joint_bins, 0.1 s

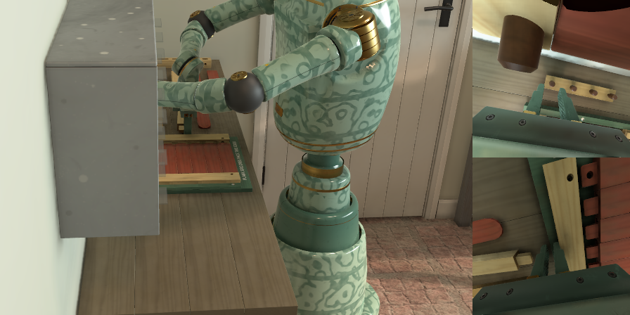R joints 62 38 -85 111 -153 102 51, 383 -142 20, -1 0 -100, 15 99 0, 12. L joints 77 17 -88 66 87 -80 67, 609 98 56, 26 -5 -96, -15 -99 1, 28. Torso joints 344. Base. Camera 777 1682 867, -26 -86 -44, -96 27 4

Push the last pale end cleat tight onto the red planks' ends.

131 124 125 126 130 127 131 28 128 128 128 128 128 128 128 65 128 128 128 128
